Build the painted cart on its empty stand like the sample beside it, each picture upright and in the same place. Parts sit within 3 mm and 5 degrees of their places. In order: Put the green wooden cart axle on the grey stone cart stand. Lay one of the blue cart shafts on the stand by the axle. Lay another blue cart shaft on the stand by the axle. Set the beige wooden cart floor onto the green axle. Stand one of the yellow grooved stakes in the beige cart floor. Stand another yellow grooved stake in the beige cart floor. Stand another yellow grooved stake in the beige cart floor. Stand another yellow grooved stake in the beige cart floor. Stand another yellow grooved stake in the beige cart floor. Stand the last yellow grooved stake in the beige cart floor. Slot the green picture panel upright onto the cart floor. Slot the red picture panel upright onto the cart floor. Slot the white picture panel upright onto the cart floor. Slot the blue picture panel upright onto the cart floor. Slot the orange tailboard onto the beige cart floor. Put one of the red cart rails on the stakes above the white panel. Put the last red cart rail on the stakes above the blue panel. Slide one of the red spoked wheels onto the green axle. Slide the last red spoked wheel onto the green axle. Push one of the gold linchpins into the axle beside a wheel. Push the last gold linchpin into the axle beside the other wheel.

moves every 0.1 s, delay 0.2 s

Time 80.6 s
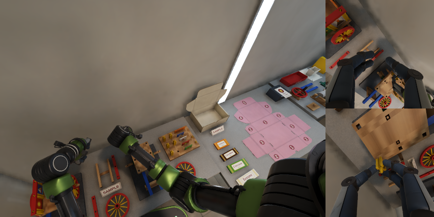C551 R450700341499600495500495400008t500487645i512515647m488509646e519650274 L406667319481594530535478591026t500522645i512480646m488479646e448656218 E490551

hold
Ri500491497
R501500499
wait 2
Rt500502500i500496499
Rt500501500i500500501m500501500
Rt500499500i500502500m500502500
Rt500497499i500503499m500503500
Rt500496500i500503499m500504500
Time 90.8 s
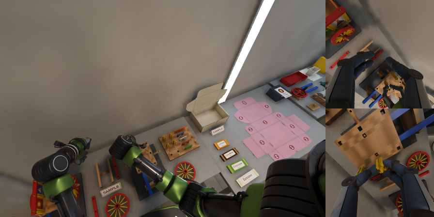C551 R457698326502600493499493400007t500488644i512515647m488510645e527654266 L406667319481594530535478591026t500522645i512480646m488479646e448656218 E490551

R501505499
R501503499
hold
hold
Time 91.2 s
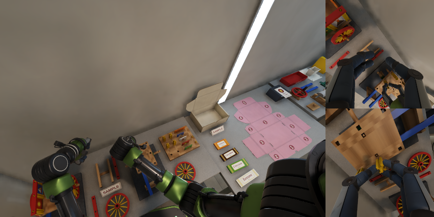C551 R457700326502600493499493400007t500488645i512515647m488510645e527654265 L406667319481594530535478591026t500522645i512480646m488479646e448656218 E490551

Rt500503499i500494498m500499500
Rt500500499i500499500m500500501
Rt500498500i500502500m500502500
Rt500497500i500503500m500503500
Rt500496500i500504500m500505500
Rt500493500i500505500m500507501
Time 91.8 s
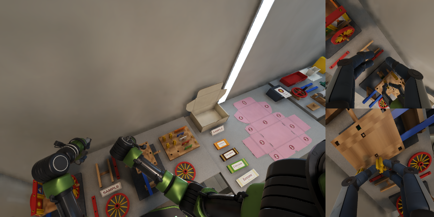C551 R457701326502600493499493400010t500486645i512516647m488510646e527654265 L406667319481594530535478591026t500522645i512480646m488479646e448656218 E490551

Rt500495500i500502500m500506501
Rm500505501
Rt500499500
hold
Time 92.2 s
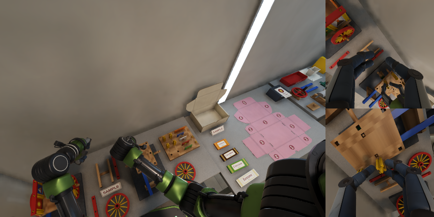C551 R457701326502600493499493400021t500480645i512520647m488516646e527654265 L406667319481594530535478591026t500522645i512480646m488479646e448656218 E490551

R501497499t500497500i500502499m500504500
R501492500
R501484501i500502500
R501473502
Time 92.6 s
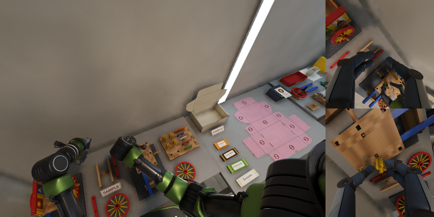C551 R457700326502600493499493400026t500478645i512521647m488521646e527654265 L406667319481594530535478591026t500522645i512480646m488479646e448656218 E490551

R507468507
R518469515501501502500
R533479525502501503500
R548494534503501503500
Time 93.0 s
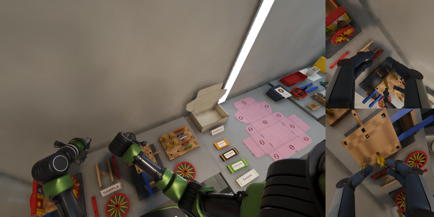C551 R458691328502600493499493400029t500476645i512522647m488522646e526654266 L406667319481594530535478591026t500522645i512480646m488479646e448656218 E490551

R558509538503501501500
R563521539504500500500
R564529536
R565533533502499499500
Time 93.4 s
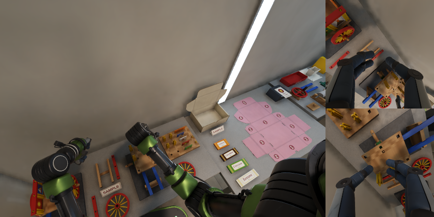C551 R474690340499600496498496400029t500476645i512522647m488523646e533655266 L406667319481594530535478591026t500522645i512480646m488479646e448656218 E490551

R564533530502500499500
R562531528
R557527524
R550523520501501499500
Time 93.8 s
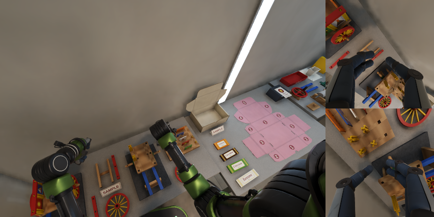C551 R497701352499600498498498400029t500476645i512522647m488523646e541657263 L406667319481594530535478591026t500522645i512480646m488479646e448656218 E490551

R539518515
R527512510
R516506506
R508502502501500500500
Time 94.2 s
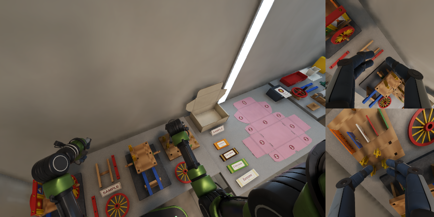C551 R513710359500600499498499400029t500476645i512522647m488523646e544657262 L406667319481594530535478591026t500522645i512480646m488479646e448656218 E490551

hold
hold
hold
hold
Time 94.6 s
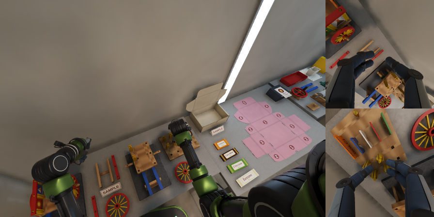C551 R516711360500600500498500400029t500476645i512522647m488523646e545657262 L406667319481594530535478591026t500522645i512480646m488479646e448656218 E490551

hold
R499500499
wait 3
R500503500
R500509500
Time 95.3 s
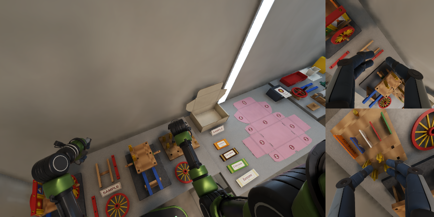C551 R516711360500600500498500400029t500476645i512522647m488523646e545657261 L406667319481594530535478591026t500522645i512480646m488479646e448656218 E490551

R500518500
R500525500
R500528499
R500526499501500500500
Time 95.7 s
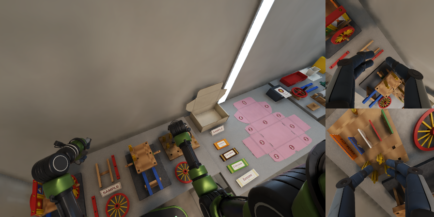C551 R516716361500600499497499400029t500476645i512522647m488523646e545657262 L406667319481594530535478591026t500522645i512480646m488479646e448656218 E490551

R500519499
R501511499t500504500i500495500m500496500
Rt500512500i500488500m500488500
R501501499t500507500i500495500m500494500
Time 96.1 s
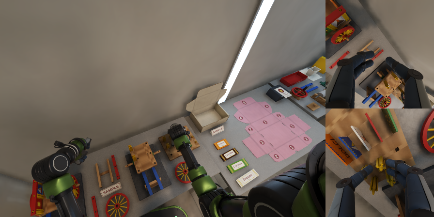C551 R516724361500600500497500400029t500476645i512522647m488522646e545657262 L406667319481594530535478591026t500522645i512480646m488479646e448656218 E490551

Rt500504499i500496499m500497499
Rt500507497i500494497m500495498
Rt500509497i500492497m500493498
R500499499
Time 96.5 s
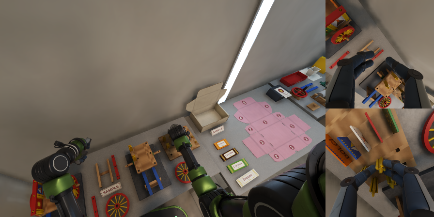C551 R516724361500600500497500400013t500485645i512515647m488515646e545657262 L406667319481594530535478591026t500522645i512480646m488479646e448656218 E490551

R500494499t500506498i500492498m500497499
R500488499i500491498
R500477499t500504498m500499500
R498467498t500503499i500493498m500500501
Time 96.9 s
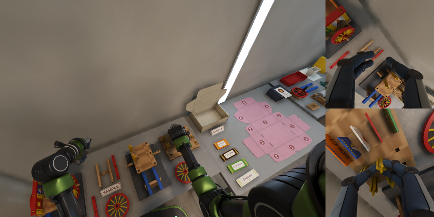C551 R516723361500600500497500400008t500487644i512515647m488510645e545657262 L406667319481594530535478591026t500522645i512480646m488479646e448656218 E490551

R492458492
R484455484
R473456472i500493497m500500499
R463459462t500505498i500492497m500499499
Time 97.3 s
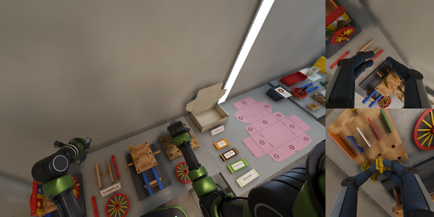C551 R514712359500600500498500400009t500487645i512514647m488511646e545657261 L406667319481594530535478591026t500522645i512480646m488479646e448656218 E490551

R455465454t500506498m500498499
R450471450500501500500i500492497
R448477448t500507498i500491497
R447481447
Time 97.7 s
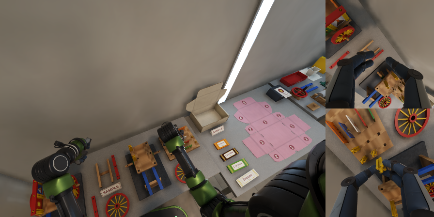C551 R501698346500600501497501400008t500487645i512514647m488510645e546657257 L406667319481594530535478591026t500522645i512480646m488479646e448656218 E490551

R446485447
R446490448
R450494451
R455498456
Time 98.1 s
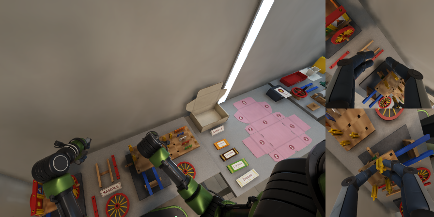C551 R482691328500600501497501400008t500487645i512514647m488510645e545657255 L406667319481594530535478591026t500522645i512480646m488479646e448656218 E490551

R465501465
R474504473
R485508483499501500500
R492509491
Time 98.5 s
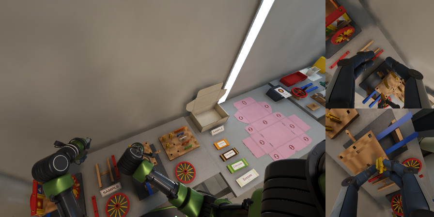C551 R467691314501600501497501400008t500487645i512514647m488510645e540657256 L406667319481594530535478591026t500522645i512480646m488479646e448656219 E490551

R498509497
R500507499
R501505499
R501503499
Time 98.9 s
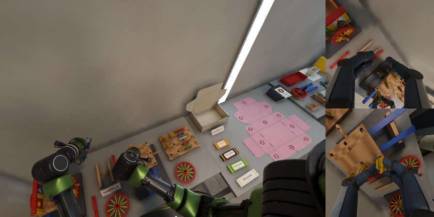C551 R464694311501600500496500400008t500487645i512514647m488510645e539657256 L406667319481594530535478591026t500522645i512480646m488479646e448656218 E490551

hold
hold
R501500499
hold
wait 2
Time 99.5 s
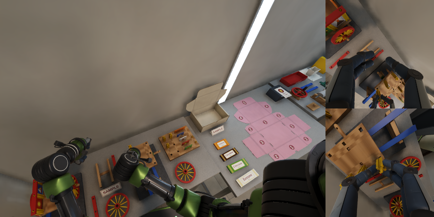C551 R464695311501600500496500400008t500487645i512514647m488510645e539657256 L406667319481594530535478591026t500522645i512480646m488479646e448656218 E490551

Rt500506498i500490496m500498499
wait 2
R501500500498499499500
R501502501497498498500
R500505501496498498500
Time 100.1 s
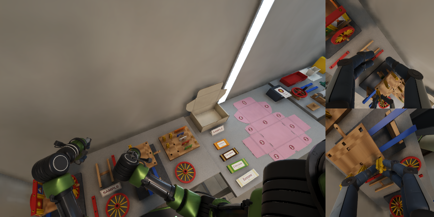C551 R464695311501600500496500400008t500487645i512514647m488510645e539657256 L406667319481594530535478591026t500522645i512480646m488479646e448656218 E490551

R500507500
R500509500498499499500
R501509499
R501508499
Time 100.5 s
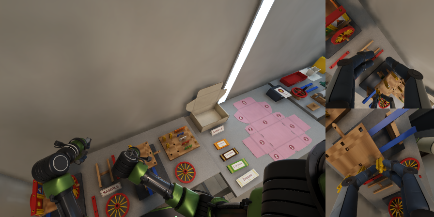C551 R464697311503600496498496400008t500487645i512514647m488510645e537657257 L406667319481594530535478591026t500522645i512480646m488479646e448656218 E490551

R501507499
R501504499
hold
hold
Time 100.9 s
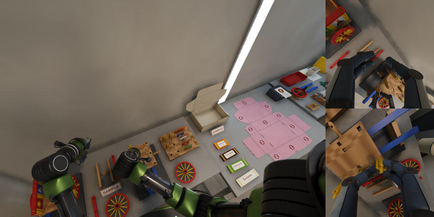C551 R464700311503600495498495400008t500487645i512514647m488510645e537657257 L406667319481594530535478591026t500522645i512480646m488479646e448656218 E490551

Rt500503499i500495498m500499500
Rt500501500i500499500m500500501
Rt500498500i500501500m500502500
Rt500497500i500503500m500503500
Rt500496500i500504500m500504500
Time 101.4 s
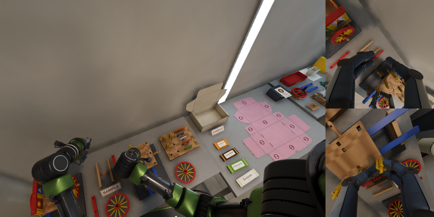C551 R464700311503600495498495400009t500486645i512515647m488510646e538657257 L406667319481594530535478591026t500522645i512480646m488479646e448656218 E490551

Rt500495500i500505500m500506501
Rt500495500i500503500m500506501
Rm500505501
hold
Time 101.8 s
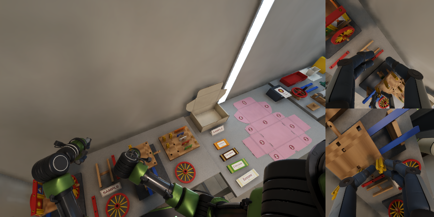C551 R464701311503600495498495400019t500481645i512520647m488515646e538657257 L406667319481594530535478591026t500522645i512480646m488479646e448656218 E490551

Rm500502500
R501497499t500497500i500502499m500504500
R501493499
R501485500i500502500
R500476501
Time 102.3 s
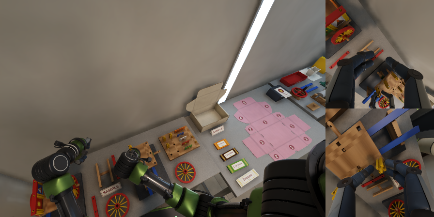C551 R464701311503600495498495400025t500478645i512520647m488520646e538657257 L406667319481594530535478591026t500522645i512480646m488479646e448656218 E490551

R503470506501500501500
R508469515501501502500
R517476528502501503500
R528488541503501503500
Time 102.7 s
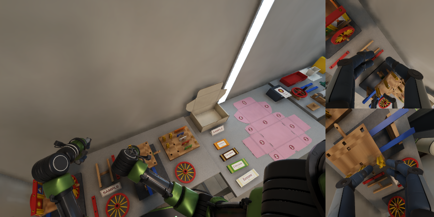C551 R464693312503600496498496400029t500476645i512522647m488522646e536657258 L406667319481594530535478591026t500522645i512480646m488479646e448656218 E490551

R537504548504500503500
R544518550
R547527548503499500500
R550533546502499499500
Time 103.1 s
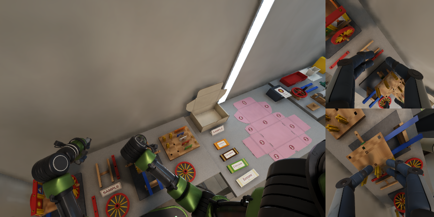C551 R472688325499600498497498400029t500476645i512522647m488522646e539657259 L406667319481594530535478591026t500522645i512480646m488479646e448656218 E490551

R549534542
R547534538
R543531533
R537526528
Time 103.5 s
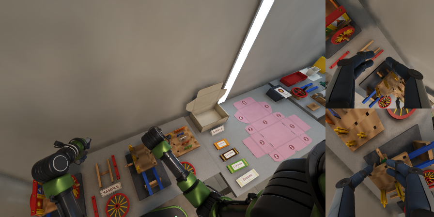C551 R488699342499600500498500400029t500476645i512522647m488522646e543657258 L406667319481594530535478591026t500522645i512480646m488479646e448656218 E490551

R529520521
R520513515
R512508508
hold
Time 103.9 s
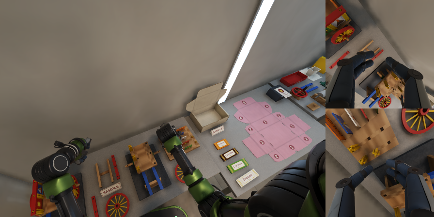C551 R502709353499600500499500400029t500476645i512522647m488522646e544657259 L406667319481594530535478591026t500522645i512480646m488479646e448656218 E490551

hold
hold
hold
hold
R500503500
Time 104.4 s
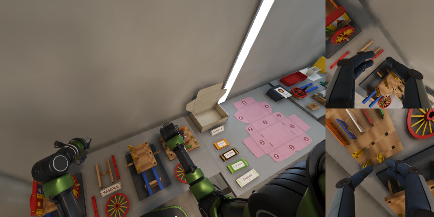C551 R505711355499600501499501400029t500476645i512522647m488522646e544657260 L406667319481594530535478591026t500522645i512480646m488479646e448656218 E490551

R500509500
R500518500
R500526500
R501528499
R501526499
